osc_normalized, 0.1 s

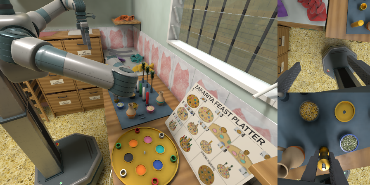R 465 -185 57, -1 0 -100, -57 -82 0, 25. L 416 196 325, 0 0 -100, 0 -100 0, 128. Base. Camera 204 -938 633, 42 70 -57, 86 -51 0

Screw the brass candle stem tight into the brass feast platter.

[-0.011, -0.017, 0.082, 0.000, 0.000, 0.000, 1.00, 0.000, 0.000, 0.000, 0.000, 0.000, 0.000, -1.00, 0.000, 0.000, 0.000]
